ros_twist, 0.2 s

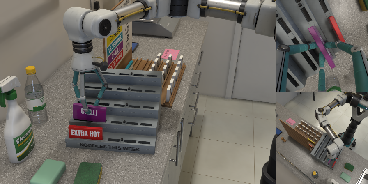R 631 18 110, -4 2 -100, 79 62 -1, 17, tips 0 -15 199, 11 7 200, -13 7 199. Base. Camera 227 921 728, 22 -84 -49, -97 -26 0

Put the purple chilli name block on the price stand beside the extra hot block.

twist: {linear: {x: -0.003, y: 0.001, z: -0.011}, angular: {x: -0.02, y: 0.04, z: 0.00}}
gripper: {position: 0.002}
thumb: {thumb_x: 0.000, thumb_y: 0.000, thumb_z: 0.000}
index: {index_x: 0.000, index_y: 0.000, index_z: 0.000}
middle: {middle_x: 0.000, middle_y: 0.000, middle_z: 0.000}
cmd_vel: {linear: {x: 0.000, y: 0.000}, angular: {z: 0.00}}
